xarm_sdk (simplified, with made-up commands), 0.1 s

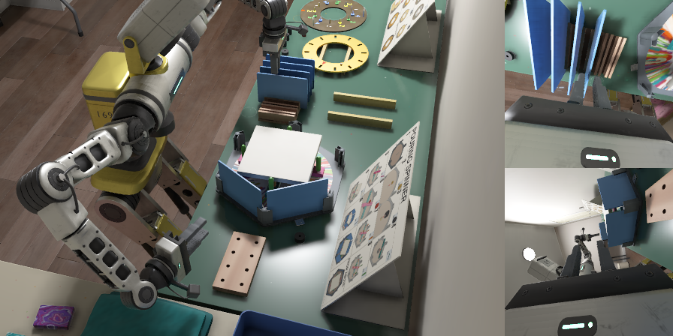R 267 -372 191, 39 92 0, 0 0 -100, 30. L 309 321 153, 0 0 -100, -7 -100 0, 16. Base. Camera 611 -1177 1227, -18 69 -70, 98 21 -5
right.set_servo_cartesian([267.5, -371.5, 190.7, -89.9, 0.0, -22.8])
right.set_gripper_position(232)
left.set_servo_cartesian([309.3, 320.6, 152.5, -179.9, -0.1, -4.3])
left.set_gripper_position(124)
base.move(0.0, 0.0, 0.0)

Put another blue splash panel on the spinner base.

right.set_servo_cartesian([267.5, -371.5, 190.6, -89.7, -0.1, -22.8])
left.set_servo_cartesian([310.1, 319.9, 148.5, -179.9, -0.2, -4.3])
base.move(0.1, -0.1, 0.0)
